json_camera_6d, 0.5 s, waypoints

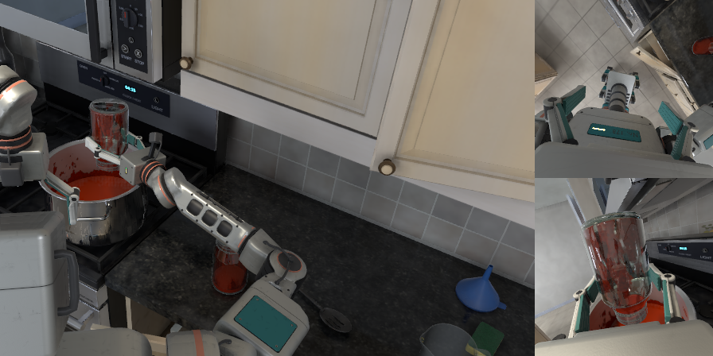R -416 -103 1511, -72 -48 50, 67 -27 69, 95. L -437 82 1056, -10 79 60, 98 -3 20, 144. Camera 2115, 10 -79 -60
{"right": {"position": [-0.416, -0.103, 1.511], "rotation": [0.196, -0.832, -0.520, 0.670, -0.274, 0.690], "gripper": 0.095}, "left": {"position": [-0.437, 0.082, 1.056], "rotation": [-0.181, -0.611, 0.771, 0.978, -0.032, 0.205], "gripper": 0.144}}

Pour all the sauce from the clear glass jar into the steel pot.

{"right": {"position": [-0.418, -0.102, 1.506], "rotation": [0.160, -0.812, -0.561, 0.679, -0.322, 0.659], "gripper": 0.075}, "left": {"position": [-0.437, 0.082, 1.056], "rotation": [-0.181, -0.612, 0.770, 0.978, -0.032, 0.205], "gripper": 0.144}}
